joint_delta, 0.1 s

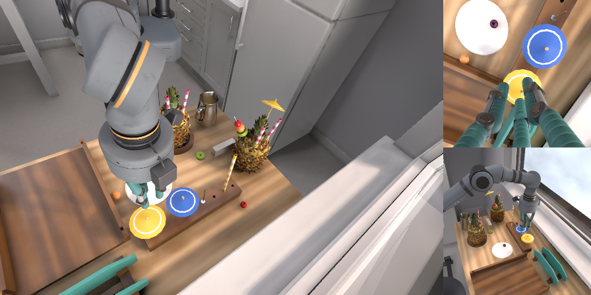R joints 29 -37 50 55 -27 91 -13, 662 -17 192, -3 0 -100, 11 99 0, 24. Torso joints 777. Base. Camera 899 -20 638, -55 34 -77, 36 92 15

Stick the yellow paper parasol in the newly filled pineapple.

R479543531453499505550500 B500500500
